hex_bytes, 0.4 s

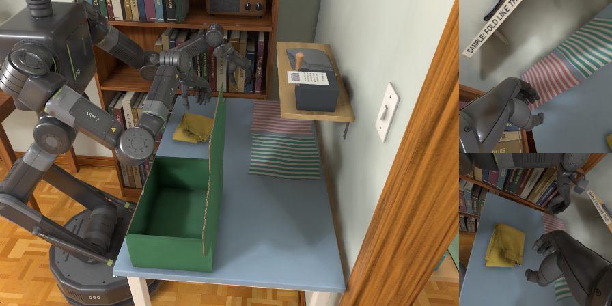R -121 683 1146, -3 100 -5, 57 5 82, 45, tips 15 17 124, 21 77 125, 4 77 125, -13 78 122, -28 79 109. L 55 720 1371, 0 100 0, -100 0 6, 30, tips 15 -25 124, 21 -69 125, 4 -70 126, -13 -70 122, -27 -72 109. Base. Camera 1623, 1 62 78, 100 -1 0

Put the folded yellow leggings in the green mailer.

992A0292E8897E366A8728008008008008008008008008008008008008008008007FB800802800800800B01800800800800800800800800800800800800800800800800800800
